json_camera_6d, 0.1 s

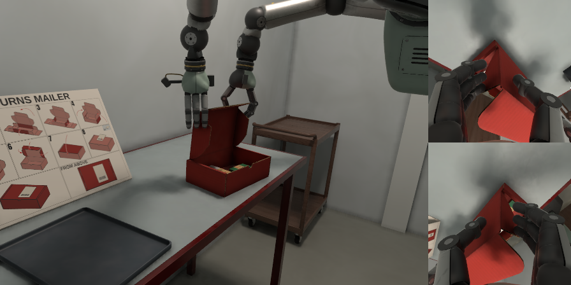R 80 -104 1128, -15 97 19, 99 13 10, 43, tips 0 -31 145, 23 29 147, 0 29 147, -23 31 147. L -53 -69 971, 0 93 38, -8 -38 92, 43, tips 0 31 145, 23 -29 147, 0 -29 147, -23 -31 147. Base. Camera 407, 6 -96 -28
{"right": {"position": [0.080, -0.104, 1.128], "rotation": [-0.075, -0.207, 0.975, 0.986, 0.130, 0.103], "gripper": 0.043, "thumb": [0.000, -0.031, 0.145], "index": [0.023, 0.029, 0.147], "middle": [0.000, 0.029, 0.147], "ring": [-0.023, 0.031, 0.147]}, "left": {"position": [-0.053, -0.069, 0.971], "rotation": [-0.997, 0.033, -0.074, -0.081, -0.376, 0.923], "gripper": 0.043, "thumb": [0.000, 0.031, 0.145], "index": [0.023, -0.029, 0.147], "middle": [0.000, -0.029, 0.147], "ring": [-0.023, -0.031, 0.147]}, "base": [0.000, 0.000, 0.000]}

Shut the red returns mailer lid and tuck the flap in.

{"right": {"position": [0.095, -0.085, 1.118], "rotation": [-0.075, -0.254, 0.964, 0.977, 0.175, 0.122], "gripper": 0.043, "thumb": [0.000, -0.031, 0.145], "index": [0.023, 0.030, 0.147], "middle": [0.000, 0.030, 0.147], "ring": [-0.023, 0.030, 0.147]}, "left": {"position": [-0.037, -0.050, 0.963], "rotation": [-0.996, -0.015, -0.086, -0.072, -0.421, 0.904], "gripper": 0.043, "thumb": [0.000, 0.032, 0.145], "index": [0.023, -0.030, 0.147], "middle": [0.000, -0.030, 0.147], "ring": [-0.023, -0.029, 0.146]}, "base": [0.000, 0.000, 0.000]}
